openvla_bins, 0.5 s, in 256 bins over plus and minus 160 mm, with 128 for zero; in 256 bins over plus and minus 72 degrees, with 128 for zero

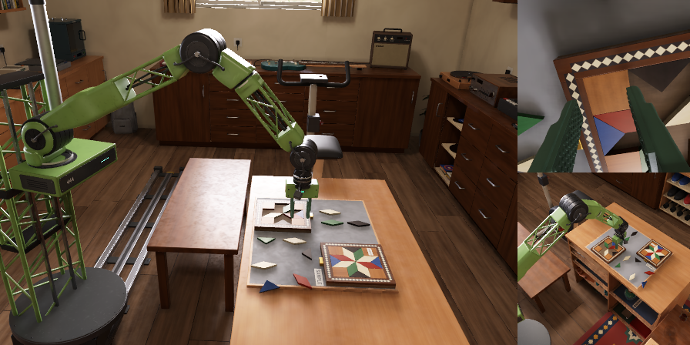R 147 158 1530, -2 91 42, -100 -2 -1, 44. Base. Camera 831, 2 -91 -42

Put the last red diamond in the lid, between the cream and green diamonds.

119 163 44 127 116 122 108 128 128 128
